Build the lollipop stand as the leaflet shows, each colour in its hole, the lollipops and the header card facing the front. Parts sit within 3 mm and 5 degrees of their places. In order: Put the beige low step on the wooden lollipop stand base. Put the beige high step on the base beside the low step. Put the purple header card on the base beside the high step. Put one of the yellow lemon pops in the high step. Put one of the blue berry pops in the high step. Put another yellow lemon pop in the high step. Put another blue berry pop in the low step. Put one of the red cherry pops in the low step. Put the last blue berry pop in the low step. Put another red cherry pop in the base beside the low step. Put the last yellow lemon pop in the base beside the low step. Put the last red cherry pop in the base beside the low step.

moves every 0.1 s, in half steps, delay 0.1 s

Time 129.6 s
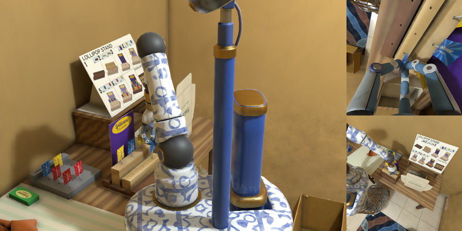C525 R477722658495600500415496552005t500486647i508506644m494506645e487604600

R499512506499500506500
R499512506499500506500
R499510504499500506500
R499510504501500506500
R500510502
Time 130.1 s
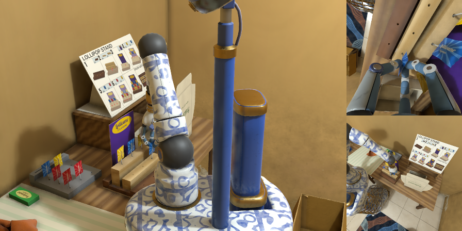C525 R476724659490599499415492553005t500486646i508507644m494507645e488605602

R502510500500500502500
R502510500500500502500
hold
R504502499
R504502501
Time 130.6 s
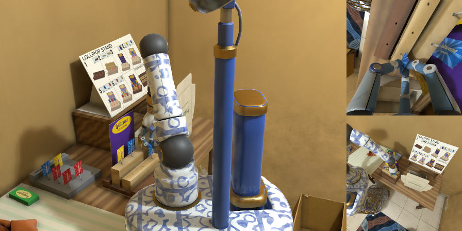C525 R475725659488599499415491552005t500487646i508507644m494507645e488605603

hold
hold
R502502500t500507497i494494496
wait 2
R502506500
R502508502
R502502500
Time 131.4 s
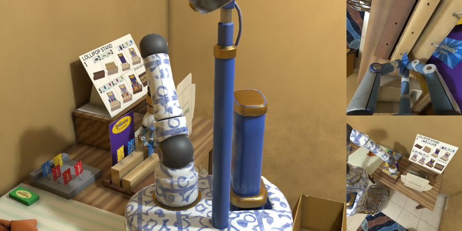C525 R475725660489599499415491552005t500487646i507507644m494507645e488606603

hold
hold
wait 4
R504502501500500500500
R502502500
R500502500502500498500
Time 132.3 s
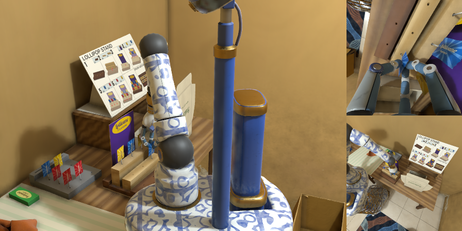C525 R475725659489599499415491552006t500486646i507507644m494507645e488605603

Rt500505498i495495497m504494497
Rt500502499i498498499m501498499
Rt500499500i501500500m499500500
Rt500499500i501501500m499501500
R502504498t500498500i502501500m498501500
Rt500498500i503501500m498501500
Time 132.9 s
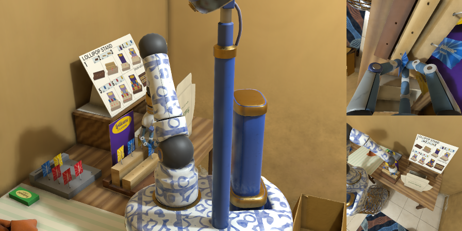C525 R475725659490599500415491552009t500484647i508508645m492508645e488605602

Rt500495499i506503500m493503500
Rt500495500i507502501m492503501
Rt500497500i506502501m492502501
Ri505501501
Ri503501501m497500501
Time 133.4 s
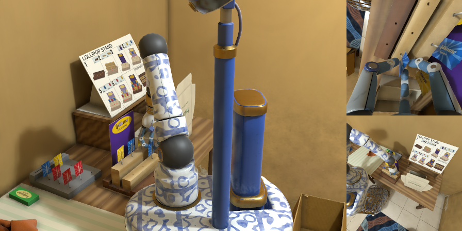C525 R475725659489599500415491552023t500479647i516510645m484510646e488605602

Ri502500501
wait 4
R504504501
hold
hold
hold
R504490501
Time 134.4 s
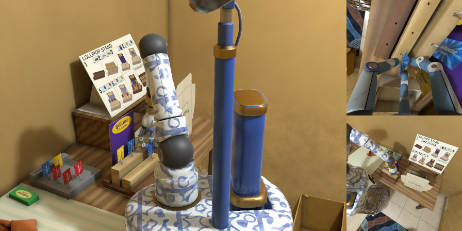C525 R475725659489599500415491552025t500479647i518510646m482511647e488605602

R502474500
R500460498
R496454491
R484454468500500498500
R469460443
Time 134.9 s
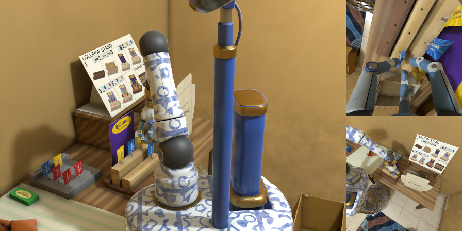C525 R473715656490600500415491552025t500479647i518510646m482511647e489600594

R454466423498500498500
R448474414499500496500
R441482408499500496500
R437488408497500495500
R432494415497500495500
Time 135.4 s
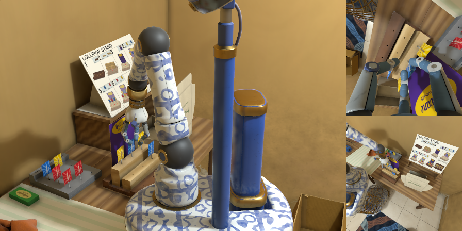C525 R458708633494600500415495552025t500479647i518510646m482511647e490593576

R424502421499498496500
R413512435499498496500
R407518455497500495500
R400528482497500495500
R398534508499500496500
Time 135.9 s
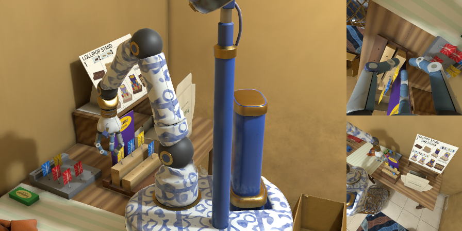C525 R434711619499600499415500552025t500479647i518510646m482511647e481595574

R399536533499500496500
R405536546
R418534553500500498500
R430530553
R446526544500500500500
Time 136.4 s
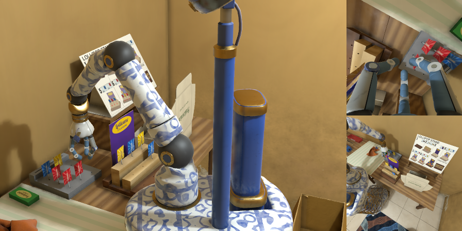C525 R410719630504600499415504552025t500479647i518510646m482511647e460608584

R462520535
R479516524
R491514516
R498512508
R502510502
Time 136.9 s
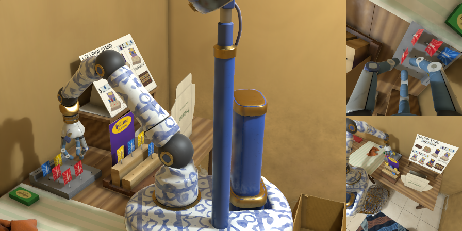C525 R403723635504600499415504552025t500479647i518510646m482511647e454614589

hold
R504502501
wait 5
R504500499
hold
R504500501
hold
hold
R502510498502500498500
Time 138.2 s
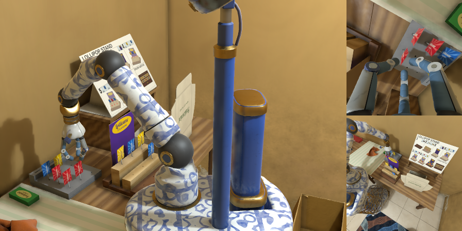C525 R403724635504600499415504552025t500479647i518510646m482511647e454615589

R500520498
R500534498
R502544500502498500500
R504540501
R504526499500500500500
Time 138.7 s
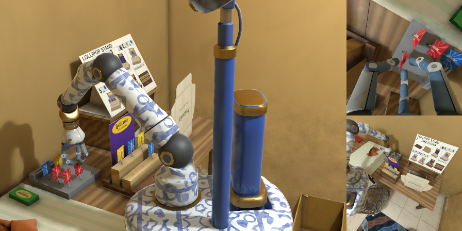C525 R403731635505600500414504551025t500479647i518510646m482511647e451618590

R504514499
hold
hold
Rt500503500i498499500m502498500
R504500501t500505500i496498500m504497500
Rt500505500m504497500
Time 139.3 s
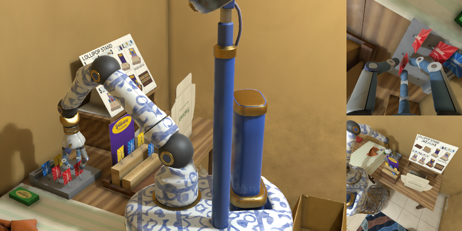C525 R403734635505600500414504552023t500480647i517510646m483510647e450619591

Rt500505500i496498500m505497500
Rt500505500i496498500m505498500
Rt500505500i496498500m505498500
Rt500500499i498498500m501500500
Rt500503498i496497498m505496497
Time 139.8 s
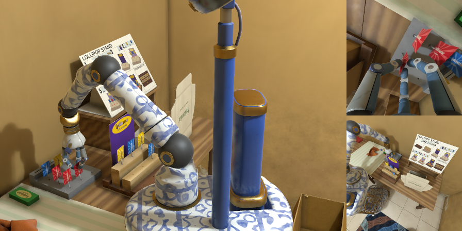C525 R403734635505600500414504552012t500486647i513508647m488508648e450619591

Rt500507496i493495495m508493494
Rt500510495i491494494m511492493
Rm509493494
Ri496495497m508492495
Rt500509496i497495498
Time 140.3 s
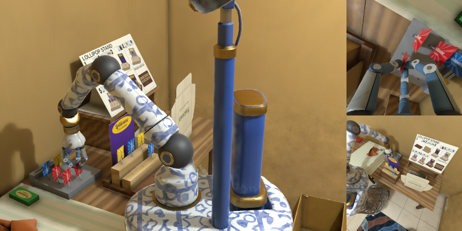C525 R403734635505600500414504552007t500487646i508506644m491507646e450619591

hold
hold
R502488500i498495498m506491495
R504474501
R507458497
R514450493
